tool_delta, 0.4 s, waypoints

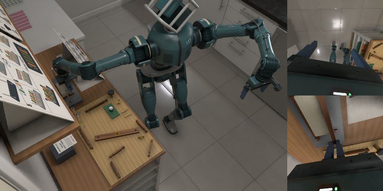R -468 1298 997, 11 98 -14, 82 -1 57, 9. L 554 1011 751, 0 100 0, -93 0 -37, 110. Base. Camera 1403, 1 81 59, 100 -1 0

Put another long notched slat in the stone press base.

R502500502501501501491 L500500500 B500500500
